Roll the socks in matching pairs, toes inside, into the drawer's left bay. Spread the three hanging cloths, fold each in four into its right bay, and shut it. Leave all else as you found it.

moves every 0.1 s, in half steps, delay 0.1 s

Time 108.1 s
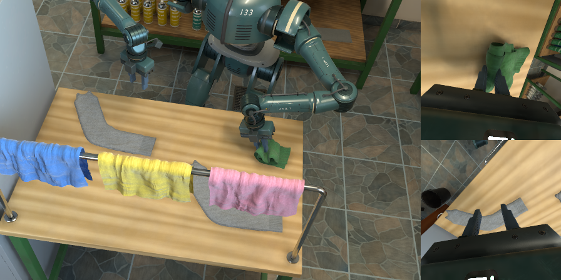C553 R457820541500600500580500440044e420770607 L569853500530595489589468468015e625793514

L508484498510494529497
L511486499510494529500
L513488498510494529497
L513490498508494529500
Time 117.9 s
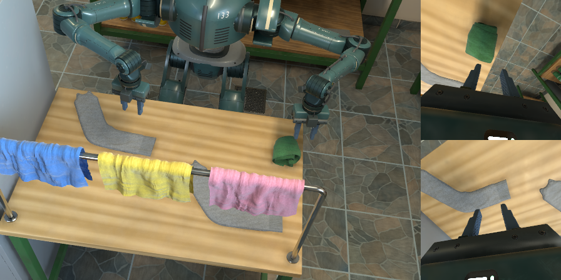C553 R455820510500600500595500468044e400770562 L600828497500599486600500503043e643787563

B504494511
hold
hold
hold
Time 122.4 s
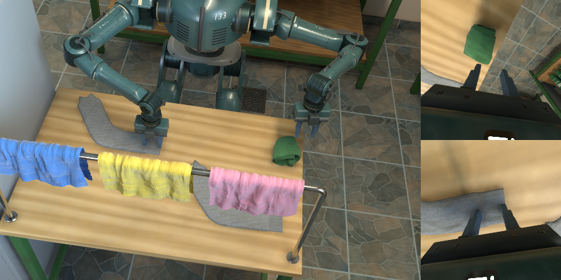C553 R471860507500600500599500489043e409788544 L601828498501599486600500506043e641787567

R539502507500490498500
R539502507500490498500
R539502507500490500500
R539502505500490500500
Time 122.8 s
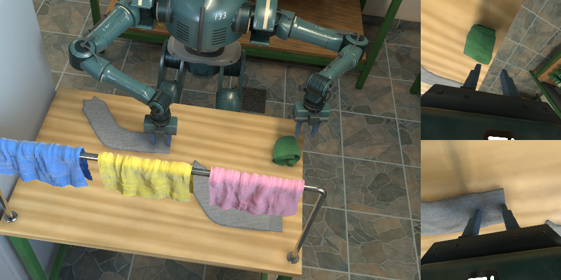C553 R479860508501600500600499496044e413788541 L601828498501599486600500506043e641787567

R539502505500492500500
R539502507500492500500
R539502507500492500500
R539504507500492500500
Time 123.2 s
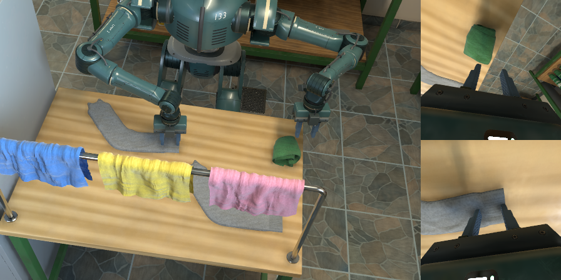C553 R487860509500600499600500502044e419789538 L601828498501599486600500506043e641787567

R537502506500494500500
R537502506500494500500
R537502506502494500500
R539502507502492500500
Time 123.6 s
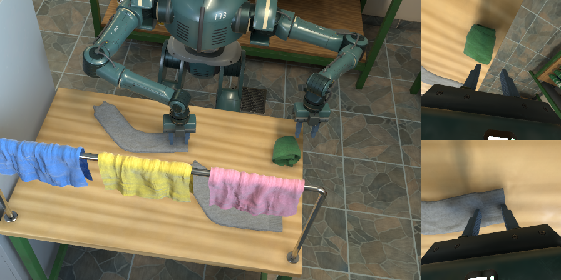C553 R495860510500600499600500507043e425789535 L601828498501599486600500506043e641787567

R539502507500492500500
R539502507500492500500
R537502506500494500500
R537502506500494498500
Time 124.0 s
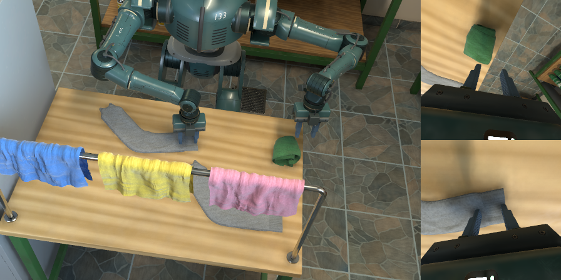C553 R503860512500600500599500513043e432790533 L601828498501599486600500506043e641787567

R537502506500494498500
R537502506500496500500
R539502505500496500500
R539502507500494500500
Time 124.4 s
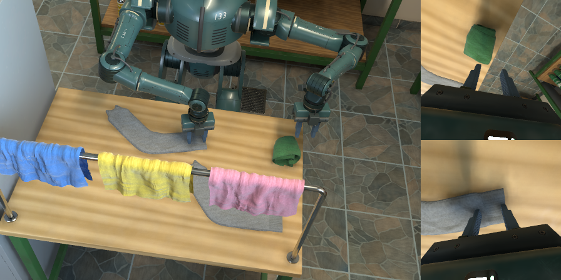C553 R511860513500600500599500517044e439791531 L601827498501599486600500506043e641787567

R537502508500494500500
R537502506500496500500
R539502505500496500500
R539502505500494500500
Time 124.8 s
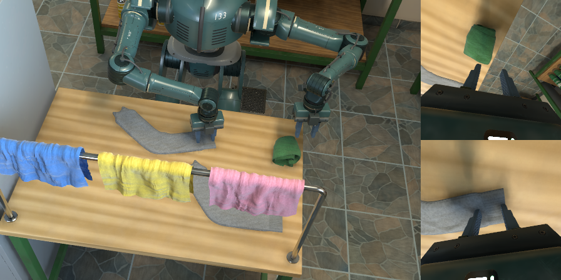C553 R518860514500600500598500520044e446791530 L601827498501599486600500506043e641787567

R539502505
R537502506500496500500
R537502506500496500500
R539502507500496498500
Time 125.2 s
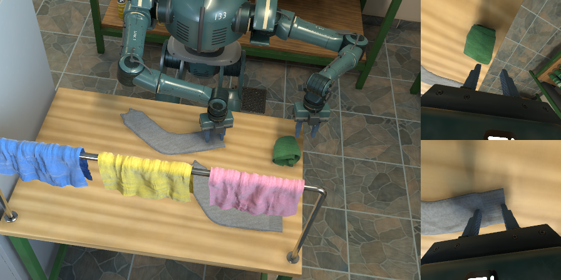C553 R526860515500600500597500524043e454792530 L601828498501599486600500506043e641787567

R539502505500496498500
R537502506500496500500
R537502506500496500500
R537502506500496500500
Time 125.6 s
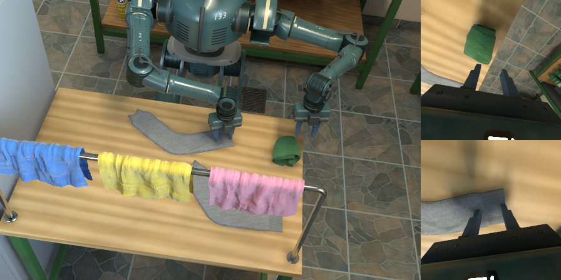C553 R534860517500600500596500526044e461792530 L601827498501599486600500506043e641787567

R535502506500496500500
R535502506500496500500
R527502503
R516502502
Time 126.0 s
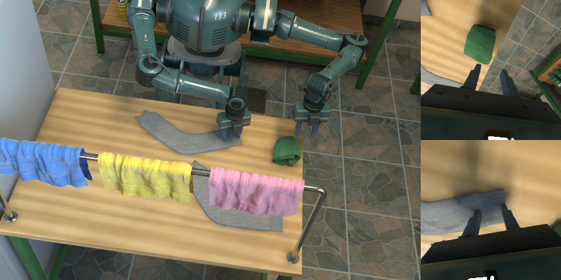C553 R542860518500600500596500529044e468793531 L601827498501599486600500506043e641787567

R508502501
hold
R500502498
hold
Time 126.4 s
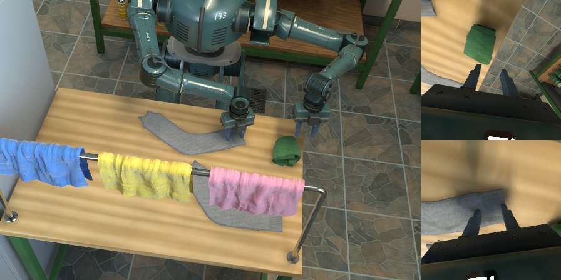C553 R544860519500600500596499530044e471793531 L601827498501599486600500506043e641787567

hold
R498500498 L500500498
R495492495500502500500 L495500489500502500500
R493480491500506500500 L489500475498506500500
R486458486500512500500 L480500454496512500500
R481442480498518500500 L472500439496516500500
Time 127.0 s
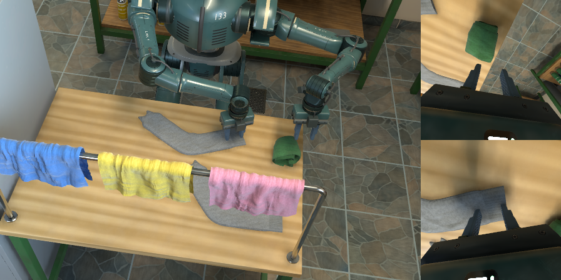C553 R543857517500600500596500527044e470792531 L599828495500599486600500503043e641788564

R477450475498522500500 L470502433496516498500
R477468475500526500500 L472502437494514499500
R477484475502528502500 L473502441494508501500
R477492473500530500500 L475502443
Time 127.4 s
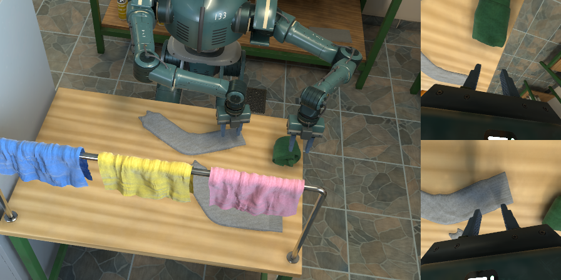C553 R538848512500600500600500510044e466787530 L593828481499598483600500492043e635791553

R477496473500530500500 L477504444496502500500
R474496471500532500500 L475506447
R474496471500532500500 L478506448494500499500
R474496471500530500500 L478508448
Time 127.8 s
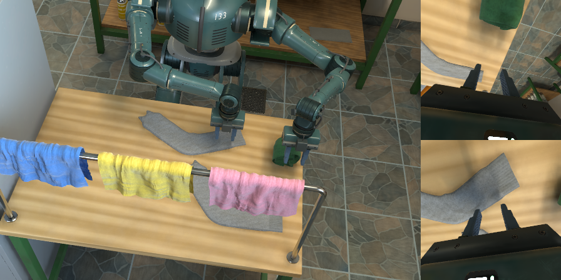C553 R533847506500600500599500487044e462786530 L588829470498598481600500491043e628793543

R474496471500530500500 L480510448494500501500e470496467
R474498471500532500500 L478510450e470496471
R474498471500532500500 L480510452496502500500
R474498469500532500500 L480512454496502500500
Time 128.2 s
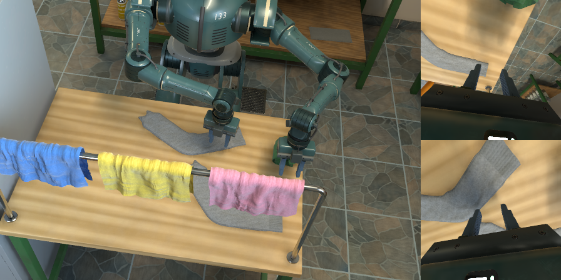C553 R528846500500600500594500465044e459785529 L584831459498597478600500491043e621793536

R474498467500530500500 L481514456496500500500
R474498469500530500500 L483514458494500501500
R474498469500530500500 L483514460
R474500467500532500500 L485516463496502500500
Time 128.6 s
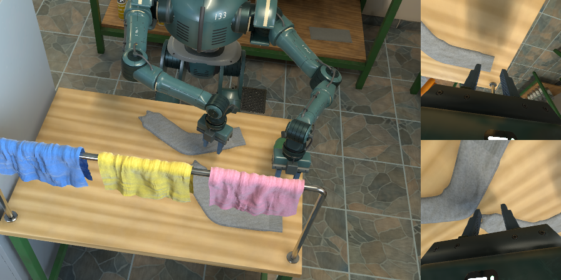C553 R522846494500600500584500445044e457785529 L580834450497597475600500490043e614794531

R472500465500532500500 L485518463496502500500
R472500467500532500500 L486520467496502500500
R472498467500530500500 L486520471496500498500
R472500465500530500500 L491520473496500498500
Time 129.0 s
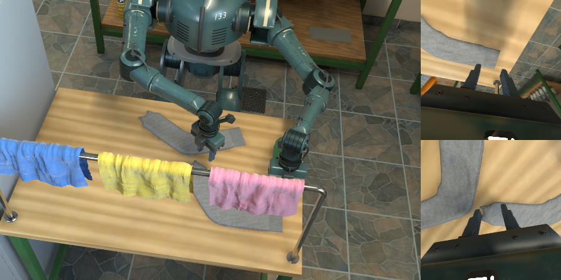C553 R517846487500600500568500427044e455785529 L577838442497596473599500489043e607795527

R472500465500530500500 L491520477496500500500
R476500467500528502500 L494518483496500500500
R481500474498522502500 L495514489496500500500
R488500485498514500500 L497510492
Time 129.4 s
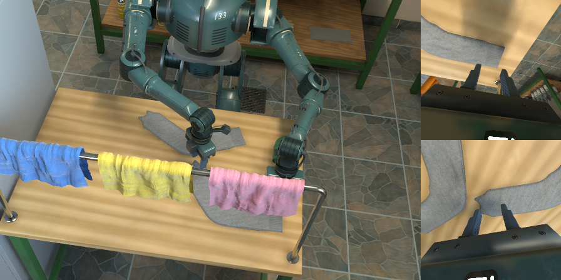C553 R511846479500600500552501414044e455786529 L575842438497595470599500489043e603796524

R493500493 L500504496
L500500498
hold
hold
hold
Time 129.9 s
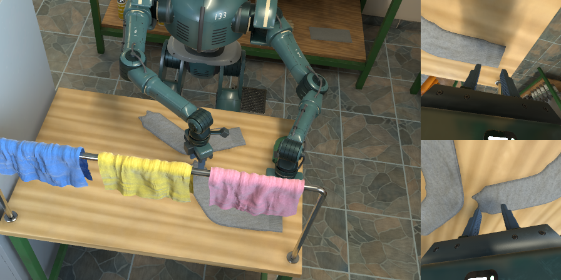C553 R510846478500600500548500412044e455786529 L575843437497595470599500489043e602797524

R502504500 L500506498
R502510500 L498512496
R502522500 L495524495500502500500
R500530500 L495534493
R502536500 L497540490
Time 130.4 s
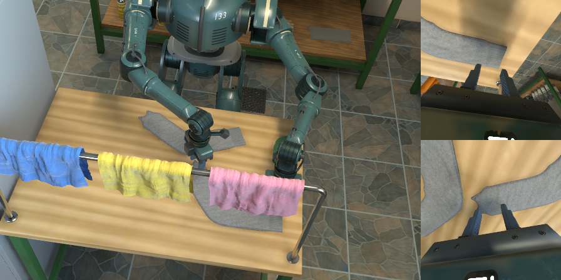C553 R510848478500600500548500412044e455787529 L574845437497595469599500488043e601798524

R502534498502502500500 L495540489
R502534500 L495538489
R502532500 L495536491498500500500
R502526500 L495528493
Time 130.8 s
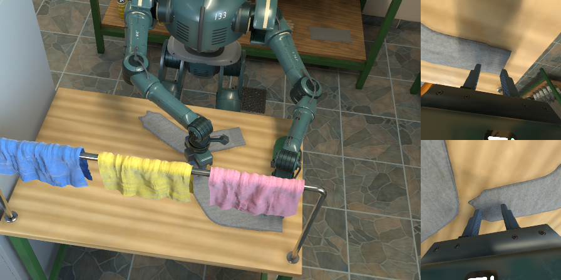C553 R510855478500600501547501412044e457791530 L574853434497595470599500488043e597801523

R500516500 L498518496
R500506500
L500502500
hold
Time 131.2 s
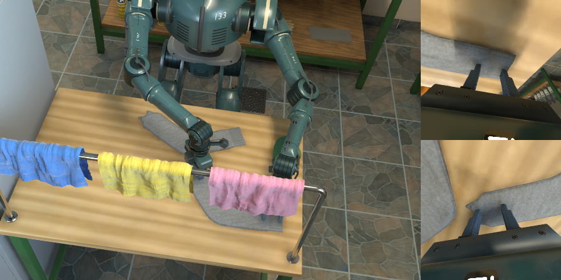C553 R511859478500600501547501412044e458793530 L573858433496595469599500488043e595803523

hold
R500500500
R500504500 L500502498
R500506500 L500504498
R500508500 L500506498
R500506500 L500508498
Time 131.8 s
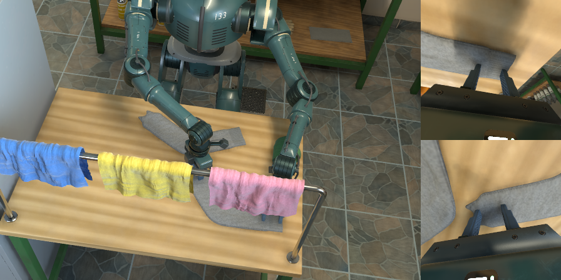C553 R511860478500600501547501412044e458793530 L573858433496595469599500488043e595803522

R500506500 L500508498
R500508500 L500506498
L500508498
hold
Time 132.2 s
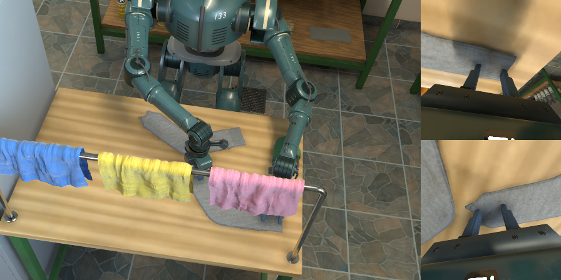C553 R511860478500600500547500412043e458793530 L573859433496595469599500488043e594803522

hold
R500508498500500500495 L500508498500500500496
R502508498 L498508498
R502508496502500500492 L496508500502500500495
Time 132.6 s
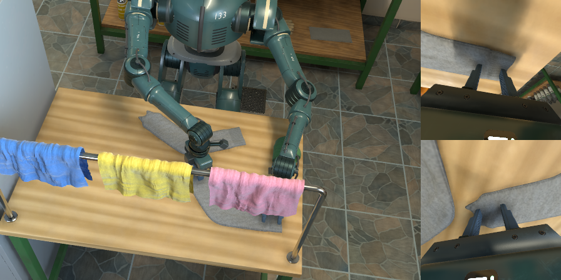C553 R511860478500600500547500412039e458793530 L573859433496595468599500488039e594803522

R502506496 L496510500
R502508496500500500496 L496510500502500500496
R502508496500500500500 L494508501
R502508496500500500496 L494510501500500500495
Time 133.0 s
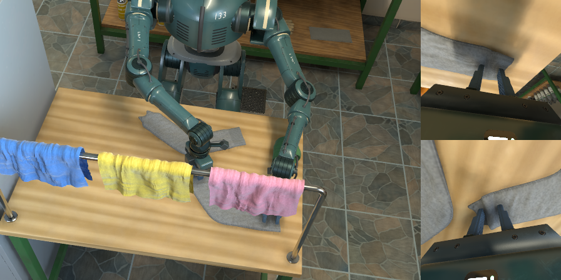C553 R511860477500600500548500412030e459793530 L572859433497595469599500488030e593803522

R503508494 L492510501
R502508496502500502495 L494510501500500500496
R502508496 L494510501502500502500
R502508496500500500496 L494510501502500502495
